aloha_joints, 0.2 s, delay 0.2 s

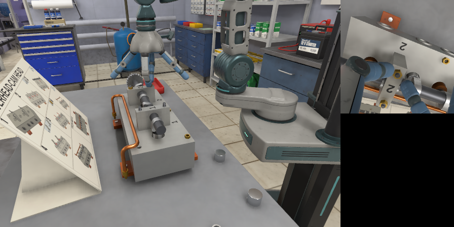R joints 13 -31 -4 105 0 79 -71, 514 55 180, 1 0 -100, 2 100 0, 21, tips 0 -20 157, 123 0 139, 0 20 157, -124 0 138. Torso joints 544. Base. Camera 386 738 413, 8 -88 -47, -100 -8 -3
[0.232, -0.537, -0.073, 1.832, -0.006, 1.373, -1.243, 0.13, 0.000, -0.020, 0.157, 0.123, 0.000, 0.139, 0.000, 0.020, 0.157, -0.124, 0.000, 0.138, 0.544, 0.000, 0.000, 0.000]

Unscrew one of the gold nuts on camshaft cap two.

[0.107, -0.345, -0.104, 1.865, -0.019, 1.376, -0.319, 0.13, 0.000, -0.020, 0.157, 0.124, 0.000, 0.138, 0.000, 0.020, 0.157, -0.124, 0.000, 0.138, 0.544, 0.000, 0.000, 0.000]
